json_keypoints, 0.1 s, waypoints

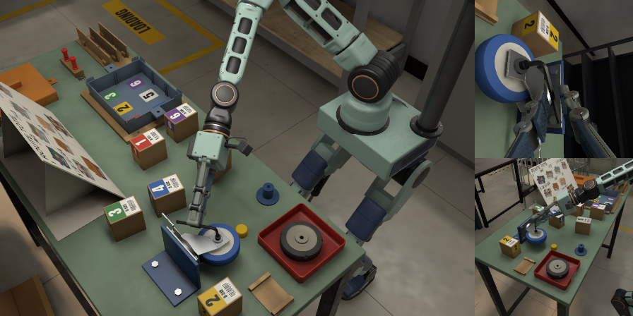R 626 41 128, 70 56 -45, 39 24 89, 18. Base. Camera 943 583 1025, -41 -52 -75, -79 61 1
{"arm": {"points": [542.6, -25.6, 182.3, 618.7, 36.6, 110.9, 633.5, 45.7, 144.7]}, "base": [0.0, 0.0, 0.000]}

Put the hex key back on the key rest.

{"arm": {"points": [549.6, -26.9, 184.8, 620.9, 36.4, 109.5, 637.3, 45.8, 142.5]}, "base": [-0.3, -0.2, -0.001]}
